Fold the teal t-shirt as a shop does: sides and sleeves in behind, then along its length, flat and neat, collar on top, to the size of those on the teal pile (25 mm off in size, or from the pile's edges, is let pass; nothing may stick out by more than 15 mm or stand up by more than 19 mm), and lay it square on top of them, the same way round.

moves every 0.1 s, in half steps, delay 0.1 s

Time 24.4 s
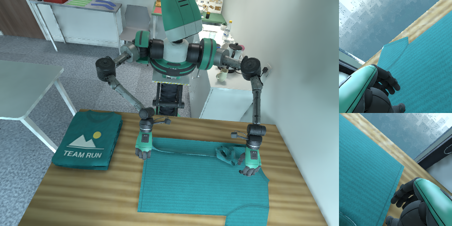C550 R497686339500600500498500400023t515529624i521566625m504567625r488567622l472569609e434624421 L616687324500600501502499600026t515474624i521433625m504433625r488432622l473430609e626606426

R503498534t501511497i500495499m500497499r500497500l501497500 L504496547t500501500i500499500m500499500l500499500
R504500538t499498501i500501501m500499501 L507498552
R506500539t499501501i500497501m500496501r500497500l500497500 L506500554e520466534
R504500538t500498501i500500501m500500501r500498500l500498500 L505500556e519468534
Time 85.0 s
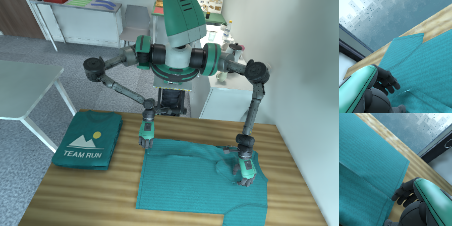C550 R498688355500600501498501400040t515520624i521574625m504574625r488575622l473577609e422623417 L613697312501600495472505596036t515478625i521428626m504428626r487427622l472425610e624602406

L500514500500492500500i500498500e503518497
L499518502e505520498
L500516500e504516500
hold
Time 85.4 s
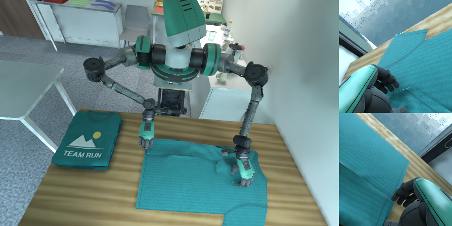C550 R498688355500600501498501400040t515520624i521574625m504574625r488575622l473577609e422623417 L613700312502600496467505594041t515481625i521425626m504424626r487424622l472422610e625606406

hold
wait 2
L500500500
L499502502
L499504502
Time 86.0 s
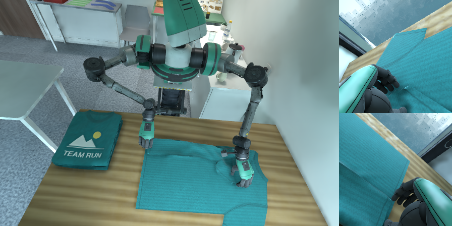C550 R498688355500600501498501400040t515520624i521574625m504574625r488575622l473577609e422623417 L613701312502600495467505594042t515481625i521425626m504424626r487424622l472422610e625606405

L500506500
hold
L500502500
hold
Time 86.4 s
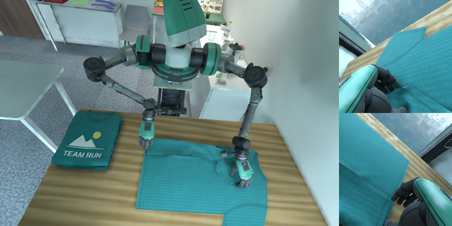C550 R498688355500600501498501400040t515520624i521574625m504574625r488575622l473577609e422623417 L613702312502600496468505594042t515481624i521425626m504424626r487424622l472422610e624607405

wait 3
Lt501501500
hold
hold
L499500502t500497499i500502499m500502499r500505500l500503500
L498500504t500491499i500505499m500503499r500507500l500507500
L498500506t500499500i500501500m500501500r500504500l500503500
L498500506t501490498i500505499m500503499r500504500l500505500
L500500506t502481495i499511498m501506498r500503500l500504500
